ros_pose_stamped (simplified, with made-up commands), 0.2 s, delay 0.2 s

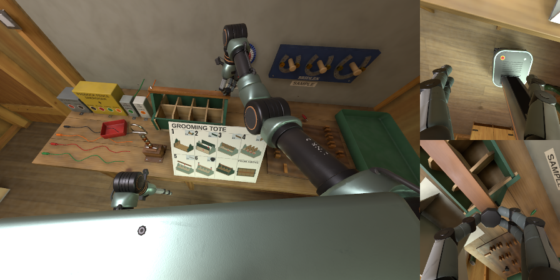R 676 -126 256, 1 -1 -100, 71 -70 1, 27, tips 0 -22 145, 12 22 146, -12 21 147. L 251 254 29, 0 0 -100, 0 -100 0, 126, tips 0 75 145, 12 -74 147, -12 -74 147. Base. Camera 120 -4 742, 50 -3 -87, -6 -100 0
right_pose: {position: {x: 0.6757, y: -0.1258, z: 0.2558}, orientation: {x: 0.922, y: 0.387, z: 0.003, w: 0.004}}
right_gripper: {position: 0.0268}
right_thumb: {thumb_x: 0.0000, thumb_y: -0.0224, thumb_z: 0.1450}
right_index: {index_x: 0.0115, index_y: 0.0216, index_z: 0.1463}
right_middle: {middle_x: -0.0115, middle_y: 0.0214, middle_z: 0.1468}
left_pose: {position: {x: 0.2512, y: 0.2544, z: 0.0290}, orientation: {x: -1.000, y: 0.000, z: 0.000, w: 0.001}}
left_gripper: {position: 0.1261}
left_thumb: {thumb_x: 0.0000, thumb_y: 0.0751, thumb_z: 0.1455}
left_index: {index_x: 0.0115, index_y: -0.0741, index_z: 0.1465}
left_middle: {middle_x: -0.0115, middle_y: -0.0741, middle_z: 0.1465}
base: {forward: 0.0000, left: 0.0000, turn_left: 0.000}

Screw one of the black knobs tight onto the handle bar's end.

right_pose: {position: {x: 0.6767, y: -0.1241, z: 0.2557}, orientation: {x: 0.999, y: -0.052, z: 0.003, w: 0.004}}
right_gripper: {position: 0.0123}
right_thumb: {thumb_x: 0.0000, thumb_y: -0.0058, thumb_z: 0.1388}
right_index: {index_x: 0.0115, index_y: 0.0096, index_z: 0.1429}
right_middle: {middle_x: -0.0115, middle_y: 0.0072, middle_z: 0.1426}
left_pose: {position: {x: 0.2512, y: 0.2547, z: 0.0289}, orientation: {x: -1.000, y: 0.000, z: 0.000, w: 0.001}}
